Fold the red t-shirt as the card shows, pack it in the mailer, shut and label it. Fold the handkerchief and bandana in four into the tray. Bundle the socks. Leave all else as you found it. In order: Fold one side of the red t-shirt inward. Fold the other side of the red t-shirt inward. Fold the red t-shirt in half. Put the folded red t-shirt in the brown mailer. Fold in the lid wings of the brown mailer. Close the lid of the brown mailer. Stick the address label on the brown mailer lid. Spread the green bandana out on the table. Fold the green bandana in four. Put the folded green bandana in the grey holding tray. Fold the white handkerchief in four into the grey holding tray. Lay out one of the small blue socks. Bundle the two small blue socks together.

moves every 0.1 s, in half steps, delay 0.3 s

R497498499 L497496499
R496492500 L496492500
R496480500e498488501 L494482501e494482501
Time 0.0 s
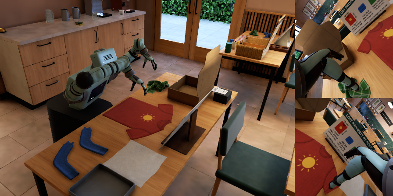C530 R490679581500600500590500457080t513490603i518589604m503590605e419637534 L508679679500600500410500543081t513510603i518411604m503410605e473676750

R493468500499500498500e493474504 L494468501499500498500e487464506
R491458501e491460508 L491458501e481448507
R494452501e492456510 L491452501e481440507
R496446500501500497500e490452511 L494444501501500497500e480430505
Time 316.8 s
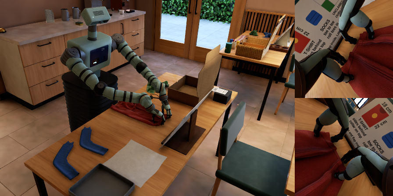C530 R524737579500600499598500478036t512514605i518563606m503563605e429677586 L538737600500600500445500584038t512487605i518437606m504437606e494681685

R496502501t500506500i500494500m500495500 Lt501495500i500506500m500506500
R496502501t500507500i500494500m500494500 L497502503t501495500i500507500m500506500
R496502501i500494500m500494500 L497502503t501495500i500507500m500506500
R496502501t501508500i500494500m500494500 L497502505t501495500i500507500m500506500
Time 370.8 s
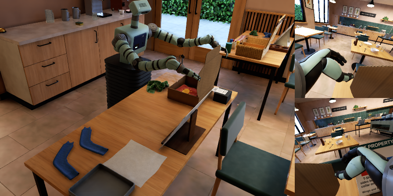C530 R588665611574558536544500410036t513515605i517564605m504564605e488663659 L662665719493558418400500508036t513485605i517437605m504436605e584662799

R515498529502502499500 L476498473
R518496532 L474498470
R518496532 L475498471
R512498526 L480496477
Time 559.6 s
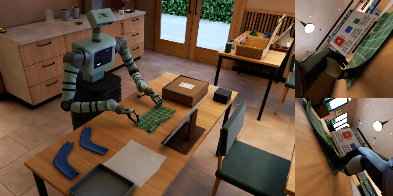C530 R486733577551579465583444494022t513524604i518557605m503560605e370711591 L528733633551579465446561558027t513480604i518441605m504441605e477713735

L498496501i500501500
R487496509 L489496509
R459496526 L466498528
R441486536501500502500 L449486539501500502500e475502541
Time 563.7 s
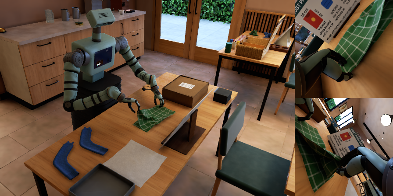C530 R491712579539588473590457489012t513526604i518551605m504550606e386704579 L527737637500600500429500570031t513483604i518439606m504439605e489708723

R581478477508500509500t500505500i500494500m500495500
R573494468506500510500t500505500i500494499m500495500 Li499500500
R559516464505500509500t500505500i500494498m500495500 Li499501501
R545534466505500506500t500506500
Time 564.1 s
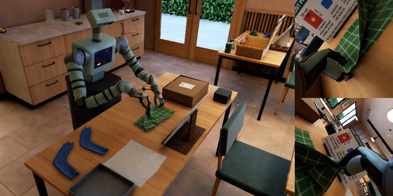C530 R509703576532592478593464488001t513530605i518545606m504543606e407696576 L527737637500600500429500570032t513483604i518438605m504439605e489708723

R529540472503500503500t500507499
R516536478501500502500t500509498 Lm499500501
R507520486t501517494i499492497m500493496
Rt503528486i497484492m501489493
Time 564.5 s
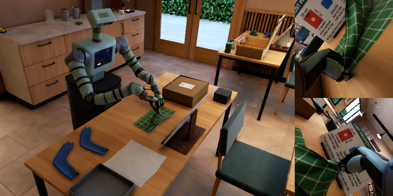C530 R521708569526595482595472486000t513533606i518541605m504540607e417690576 L527737637500600500429500570032t513483604i518439605m504439605e489708723

Rt505535478i496476487m502487492
Rt505534479i495476486
Rt506531481i496478487m502490493
Rt501495502i499503501m500505501
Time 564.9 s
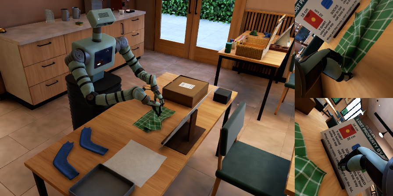C530 R523712566526595483595472486000t512540604i519541605m503537605e417690576 L527737637500600500429500570031t513483604i518439606m503439605e489708723

Lm501499500
hold
hold
Rt501499500i500496499
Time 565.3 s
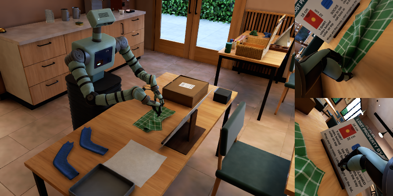C530 R523712566526595483595472486000t512541603i518543606m503538605e417690577 L527737637500600500429500570031t513483604i518439606m503439605e489708723

Rt500498500i500497499
Rt500497500i500498499
R498498501501500502500t500496500i500499500m499503501
R504512502505496509500t500493501i501503501m499507502
R511532498510492518500t499484501i501512502m498516502
R514540498513490523500t499477501i502517501m499522503 Li500499499
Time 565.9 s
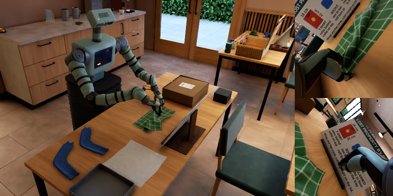C530 R523712566525595483595472486000t512539603i518543606m503539604e417690577 L527737637500600500429500570031t513483604i518439606m504439605e489708723

R514540498513488523500t500481500i500517500m500514500
R513540497514488522500m501510499 Lm499499500
R513540497514488522500t501496500i499506498
R507524499508492515500 Li500500501
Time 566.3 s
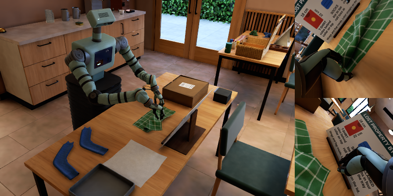C530 R525720566512599492599487491020t511523604i520555608m502556607e425684578 L527737637500600500429500570031t513483604i518439605m504439605e489708723

Ri499500499 Lm500499501
hold
Ri499499500m501500500
Li500501500
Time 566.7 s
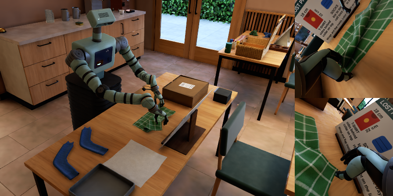C530 R528728566500600500600500497034t512516604i519563606m503562606e433678581 L527737637500600500429500570032t513483604i518438605m503439605e489708723

hold
R498498501
R497502503
R497506503
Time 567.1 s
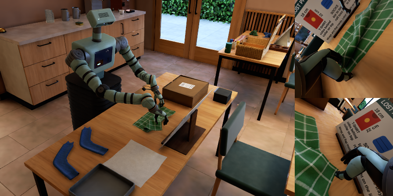C530 R527728565500600500600500497034t512516604i518562606m504562606e433679581 L527737637500600500429500570032t513483604i517439606m503439605e489708723

R497516503
R497524505 Lm501499500
R497528505
R497530503 Li501501499
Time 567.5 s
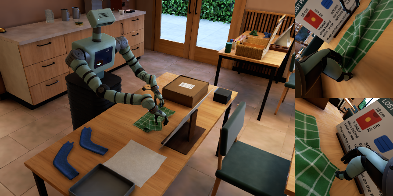C530 R527730566500600500600500497034t512516604i518562606m504562606e433679582 L527737637500600500429500570032t513483604i517439606m503439605e489708723

R497522503
R497512503
R496506501 Li500499500
Lm499499501
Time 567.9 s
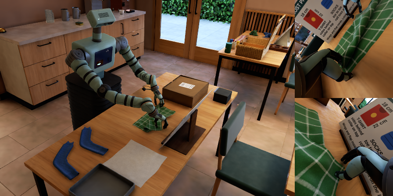C530 R527737566500600500600500497034t512516604i518562606m504562606e435680585 L527737637500600500429500570031t513483604i518440605m504439605e489708723

Rt501501501 Li499499501
Lm499500501
hold
Rt501501500
hold
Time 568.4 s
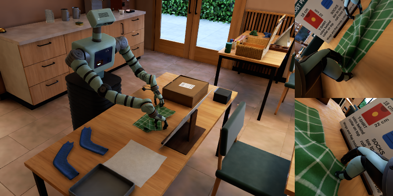C530 R527738566500600500600500497033t512516605i518562606m504562606e435680585 L527737637500600500429500570032t513483604i518439606m503439606e489708723

hold
Rt500506500i500494500m500495500
Rt500505500
Rt500506500i500494500m500494500
Rt500506500i500494500m500494500 Lm501500500
Ri500494500m500494500
Rt501506500i500493500m500494500
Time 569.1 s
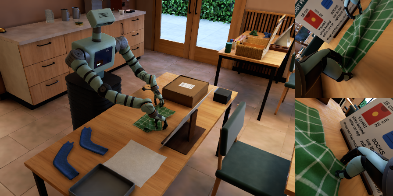C530 R527738566499600500600500497026t512519605i518557606m504558606e435680585 L527737637500600500429500570032t513483604i517439606m503439606e489708723

Rt501507499i500493499m500494499
Rt501507499i500493499m500494499
Rt500507500i500494500m500495500
Ri500495500m500496500
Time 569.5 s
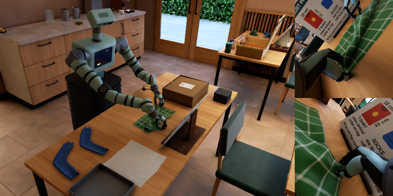C530 R527738566499600500600501497016t512522605i518550606m504551606e435680585 L527737637500600500429500570032t513483604i517439606m504439605e489708723

R496502501t500506500i500494499m500495500 Lm499500500
R496504501t500508499i500494498m500495500
Rt500505499m500495500
Rt501505499i500497499
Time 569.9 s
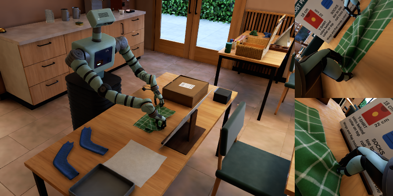C530 R527738566500600500600500497005t512527605i518544606m504545605e435680585 L527737637500600500429500570032t513483604i517439606m504439605e489708723

Rt502516495i498492497m500496498
Rt504530487i497484492m501493495
R496502501t506539478i497476486m501489492
R496502501
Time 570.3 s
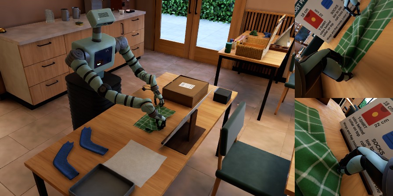C530 R527738566500600500600500497001t512528606i519542605m504541606e435680585 L527737637500600500429500570032t513483604i517439606m503439605e489708723

Rt506537479
R494502500 Li501500499
R493502501
Lm501499500
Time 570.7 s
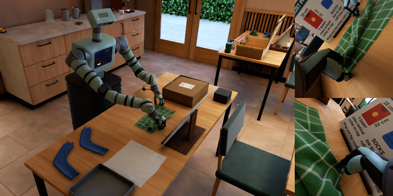C530 R527738566500600500600500497000t511531605i517540605m503543605e435680585 L527737637500600500429500570031t513483604i517439606m503439605e489708723

hold
R494502502 Li499500501
hold
R494502500
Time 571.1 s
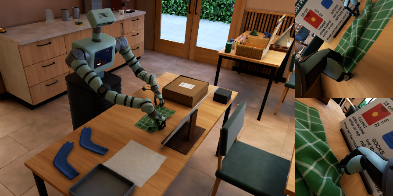C530 R527738566500600500600500497000t512531605i517540605m503543605e435680585 L527737637500600500429500570031t513483604i518439605m504439605e489708723

R493502501
hold
R493502501
Lm499500500
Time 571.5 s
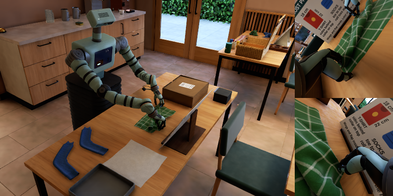C530 R527738566500600500600500497000t512532605i517540605m503543605e434681584 L527737637500600500429500570031t513483604i517439606m504439605e489708723

hold
R496502501
Li501500499
hold
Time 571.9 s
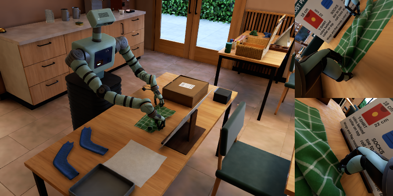C530 R526738566500600500600500497000t512531605i517540605m503542605e433681584 L527737637500600500429500570032t513483604i517439606m503439605e489708723

hold
hold
Li500500501
Lm500499501
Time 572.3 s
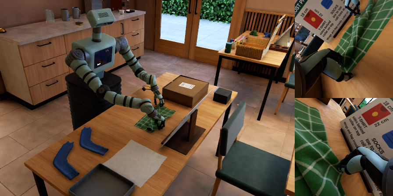C530 R526738566500600500600500497000t512532605i517539604m503540604e433681584 L527737637500600500429500570031t513483604i518439605m503439605e489708723

R496494501500500497500
R493482501498502494500 Li499500500
R487464501494504490500 Lm501499501
R481450503491504484500
R470448505488508481500i497478487m501493496 Li500499500
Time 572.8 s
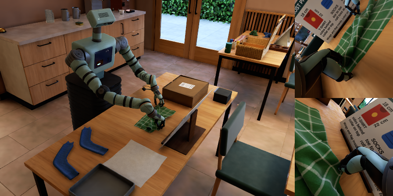C530 R526736566502600499600498497000t512532605i517539604m503539604e431683583 L527737637500600500429500570031t513483604i518439605m503439605e489708723

R460452509489512478500
R463466509491512481500 Lm500499500
R468478506494510487500m501492496
R481488503498508491500
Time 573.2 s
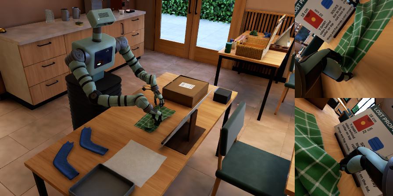C530 R519725567517598489598482490000t511536604i518540605m503537602e417690577 L527737637500600500429500570032t513483604i518439605m504439606e489708723

R494494502499504496500t506532481i496477486
hold
R498498501 Lm499499500
Rt506533480m501492495
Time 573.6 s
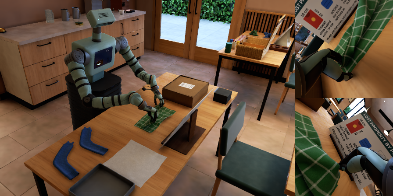C530 R516723567521597486596477486000t511536604i518540605m504536603e411694577 L527737637500600500429500570032t513483604i518439605m504439605e489708723

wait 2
R500484506499498498500 Lm500499501
R501468510
R503450516496498498500 Li501500500
R510434520495494497500
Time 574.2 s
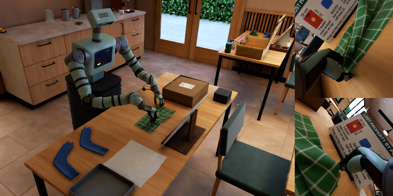C530 R516722568522596485596476487000t511536604i518540605m504536603e411694577 L527737637500600500429500570032t513483604i517439605m503439605e489708723

R524432519496492498500
R537442512497492500500
R538480498500494503500 Li499500500
R529518485501498504500
